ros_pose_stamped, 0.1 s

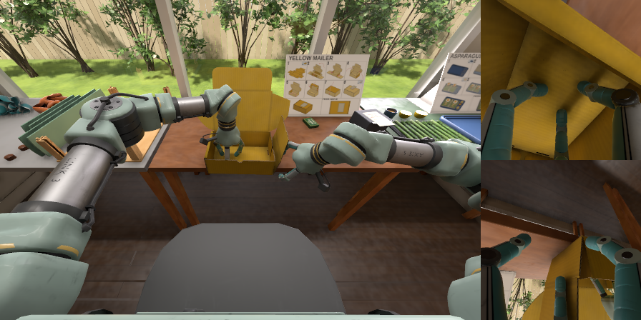R 478 -173 806, 50 23 -83, 1 96 28, 87, tips 0 -56 147, 42 24 147, -43 24 147. L 567 45 761, 1 1 -100, 54 84 1, 48, tips 0 35 146, 25 -15 144, -27 -14 145. Base. Head 0 46. Camera 103 -1 1224, 69 0 -72, 0 -100 0
right_pose: {position: {x: 0.4783, y: -0.1729, z: 0.8063}, orientation: {x: 0.041, y: 0.957, z: 0.134, w: 0.256}}
right_gripper: {position: 0.0866}
right_thumb: {thumb_x: 0.0000, thumb_y: -0.0561, thumb_z: 0.1473}
right_index: {index_x: 0.0419, index_y: 0.0243, index_z: 0.1474}
right_middle: {middle_x: -0.0431, middle_y: 0.0241, middle_z: 0.1475}
left_pose: {position: {x: 0.5668, y: 0.0451, z: 0.7607}, orientation: {x: 0.283, y: 0.959, z: 0.006, w: 0.006}}
left_gripper: {position: 0.0475}
left_thumb: {thumb_x: 0.0000, thumb_y: 0.0354, thumb_z: 0.1455}
left_index: {index_x: 0.0249, index_y: -0.0152, index_z: 0.1443}
left_middle: {middle_x: -0.0272, middle_y: -0.0142, middle_z: 0.1446}
base: {forward: 0.0000, left: 0.0000, turn_left: 0.000}
head: {pan: 0.001, tilt: 0.803}

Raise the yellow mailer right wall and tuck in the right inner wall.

right_pose: {position: {x: 0.4897, y: -0.1584, z: 0.8150}, orientation: {x: 0.099, y: 0.949, z: 0.123, w: 0.271}}
right_gripper: {position: 0.1214}
right_thumb: {thumb_x: 0.0000, thumb_y: -0.0634, thumb_z: 0.1466}
right_index: {index_x: 0.0546, index_y: 0.0320, index_z: 0.1463}
right_middle: {middle_x: -0.0711, middle_y: 0.0411, middle_z: 0.1415}
left_pose: {position: {x: 0.5645, y: 0.0453, z: 0.7461}, orientation: {x: 0.286, y: 0.958, z: 0.001, w: -0.002}}
left_gripper: {position: 0.0581}
left_thumb: {thumb_x: 0.0000, thumb_y: 0.0372, thumb_z: 0.1459}
left_index: {index_x: 0.0317, index_y: -0.0180, index_z: 0.1468}
left_middle: {middle_x: -0.0323, middle_y: -0.0184, middle_z: 0.1469}
base: {forward: -0.0001, left: 0.0000, turn_left: 0.000}
